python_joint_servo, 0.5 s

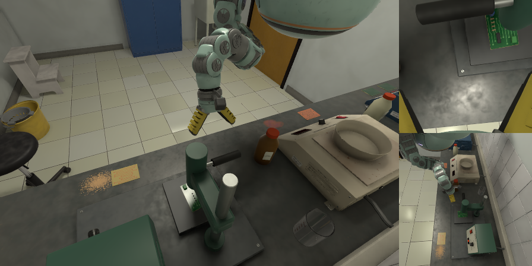R joints -83 5 -30 32 -53 -39 -75, 203 353 241, -22 26 -94, 76 65 0, 87. Torso joints 779. Camera 136 770 640, 18 -68 -71, -96 -28 3
arm.servo_j([-1.446, 0.093, -0.522, 0.554, -0.929, -0.681, -1.301])
arm.gripper.move(0.087)
torso.move(0.779)

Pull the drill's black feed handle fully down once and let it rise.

finish()
